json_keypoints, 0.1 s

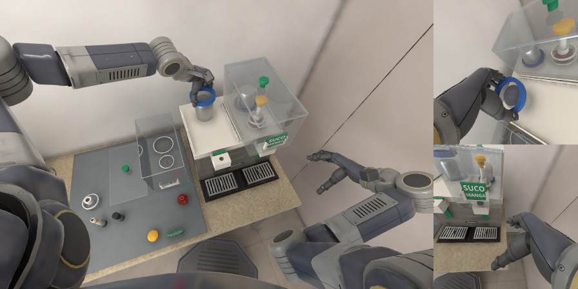R 384 -290 256, -3 50 -87, 100 6 0, 96, tips 15 -12 123, 21 106 124, 4 106 125, -13 107 122, -28 104 102. L 609 109 351, 2 -1 -100, -92 39 -2, 87, tips 15 3 124, 20 -100 125, 4 -99 126, -13 -94 122, -28 -95 107. Base. Head 6 57. Camera 105 6 820, 54 5 -84, 10 -100 0
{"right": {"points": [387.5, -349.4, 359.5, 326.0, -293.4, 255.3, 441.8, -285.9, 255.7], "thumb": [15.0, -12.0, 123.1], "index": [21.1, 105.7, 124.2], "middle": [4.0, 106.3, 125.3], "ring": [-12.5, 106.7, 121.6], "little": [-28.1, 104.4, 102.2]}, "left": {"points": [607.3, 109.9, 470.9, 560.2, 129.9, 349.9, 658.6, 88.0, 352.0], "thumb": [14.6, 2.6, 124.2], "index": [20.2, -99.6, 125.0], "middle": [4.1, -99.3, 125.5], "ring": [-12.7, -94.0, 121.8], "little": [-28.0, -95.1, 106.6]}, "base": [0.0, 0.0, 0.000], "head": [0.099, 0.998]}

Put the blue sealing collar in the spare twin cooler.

{"right": {"points": [387.1, -349.2, 359.6, 325.6, -293.1, 255.5, 441.3, -285.6, 255.8]}, "left": {"points": [613.1, 108.0, 464.3, 573.4, 124.2, 343.1, 658.8, 90.2, 345.5], "thumb": [15.2, -20.7, 124.6], "index": [19.4, -85.0, 127.0], "middle": [4.5, -91.6, 126.0], "ring": [-12.7, -93.8, 121.8]}, "base": [-0.1, 0.1, 0.000]}
